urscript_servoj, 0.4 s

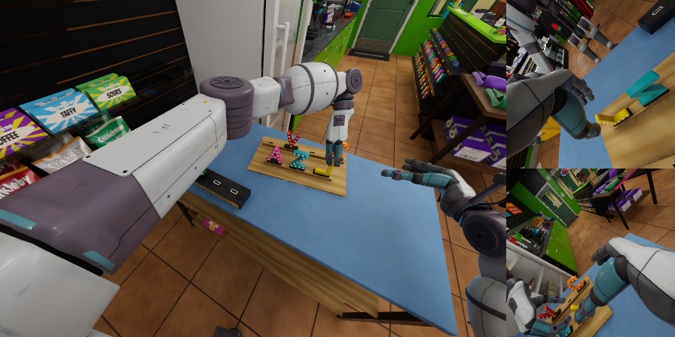R joints 17 37 14 133 33 -59 98, 647 -346 226, 65 66 -37, 64 -74 -20, 119, tips 21 -14 152, 30 130 154, 6 130 155. L joints 110 -2 -92 46 124 -102 -142, 741 -179 157, -3 -31 -95, 99 -12 1, 59, tips 21 -19 153, 34 -98 155, 9 -98 154. Torso joints 452. Base. Head 14 49. Camera 206 19 626, 63 15 -76, 24 -97 0
servoj([0.3052, 0.6398, 0.2494, 2.3184, 0.5759, -1.0266, 1.7169]) # right
rq_move(0) # right
set_thumb([0.021, -0.014, 0.152]) # right
set_index([0.030, 0.130, 0.154]) # right
set_middle([0.006, 0.130, 0.155]) # right
servoj([1.9168, -0.0338, -1.6134, 0.8062, 2.1562, -1.7760, -2.4865]) # left
rq_move(129) # left
set_thumb([0.021, -0.019, 0.153]) # left
set_index([0.034, -0.098, 0.155]) # left
set_middle([0.009, -0.098, 0.154]) # left
set_torso([0.452])
set_base([0.000, 0.000, 0.0000])
set_head([0.2390, 0.8594])

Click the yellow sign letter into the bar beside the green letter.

servoj([1.8519, -0.0620, -1.6211, 0.7342, 2.1069, -1.7527, -2.5401]) # left
rq_move(157) # left
set_thumb([0.022, -0.026, 0.153]) # left
set_index([0.034, -0.090, 0.155]) # left
set_middle([0.009, -0.090, 0.154]) # left
set_head([0.2386, 0.8583])
